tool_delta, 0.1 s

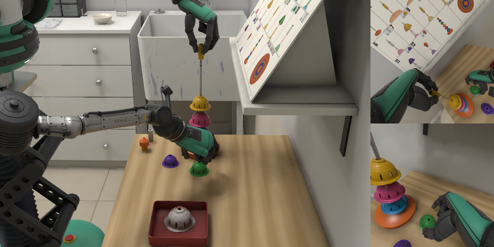R 33 599 992, 1 90 43, 100 0 -4, 35, tips 15 12 125, 15 82 125, 6 43 74, -10 40 66, -21 39 60. L 39 331 1108, 1 100 1, -95 0 30, 8, tips 15 -34 124, 24 -56 126, 6 -58 126, -10 -42 56, -22 -42 51. Base. Camera 653, -1 45 89, 100 1 0

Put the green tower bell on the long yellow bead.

R500500500500500500501t500500500i500500500m500500501r500500500l500500499 L501499506500500500492t501489497i499506498m500505498r500500501l501500501 B500500500
